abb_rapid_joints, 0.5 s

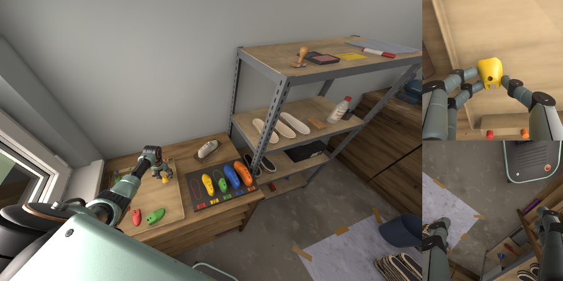R joints -45 8 132 0 -86 -76, 182 -280 937, 1 -10 -99, 15 98 -10, 126, tips 0 -75 146, 12 74 147, -12 74 147. L joints 16 27 60 28 -78 -74, 472 463 875, 1 -2 -100, -50 87 -2, 29, tips 0 21 146, 12 -31 146, -12 -21 147. Torso joints 917. Base. Camera 127 29 1680, 65 24 -72, 35 -94 0
T_ROB_R: MoveAbsJ [-45.0,8.4,131.5,0.2,-86.3,-75.5], vmax, fine, tool0;
T_ROB_R: g_MoveTo 126.1;
T_ROB_R: Set_thumb [0.0,-74.9,145.6];
T_ROB_R: Set_index [11.5,73.7,146.7];
T_ROB_R: Set_middle [-11.5,73.7,146.7];
T_ROB_L: MoveAbsJ [15.5,26.9,60.0,27.6,-78.0,-73.7], vmax, fine, tool0;
T_ROB_L: g_MoveTo 29.3;
T_ROB_L: Set_thumb [0.0,20.5,145.7];
T_ROB_L: Set_index [11.5,-31.0,146.5];
T_ROB_L: Set_middle [-11.5,-20.7,147.4];
Set_torso [916.9];
Set_base [0.0,0.0,0.0];

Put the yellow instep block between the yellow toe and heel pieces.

T_ROB_R: MoveAbsJ [-45.0,8.4,131.5,0.2,-86.2,-75.5], vmax, fine, tool0;
T_ROB_R: Set_index [11.5,73.6,146.8];
T_ROB_R: Set_middle [-11.5,73.6,146.8];
T_ROB_L: MoveAbsJ [13.6,20.4,70.7,20.6,-83.9,-22.5], vmax, fine, tool0;
T_ROB_L: g_MoveTo 14.8;
T_ROB_L: Set_thumb [0.0,11.5,142.9];
T_ROB_L: Set_index [11.5,-31.4,146.4];
T_ROB_L: Set_middle [-11.5,-9.2,143.7];
Set_base [0.1,-0.1,0.0];
